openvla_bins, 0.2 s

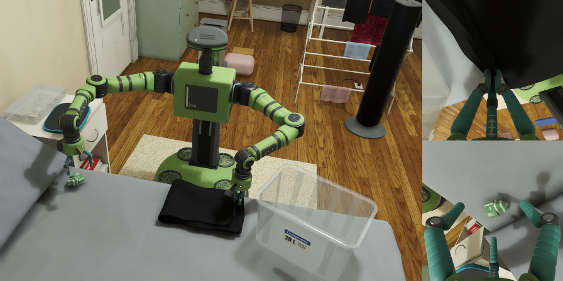R -574 113 1662, -6 81 58, -35 53 -77, 102. L 118 257 1654, -6 81 58, -98 -15 10, 9. Camera 1222, 6 -81 -58

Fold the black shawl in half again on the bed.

128 128 128 128 128 128 255 130 128 128 128 128 128 99
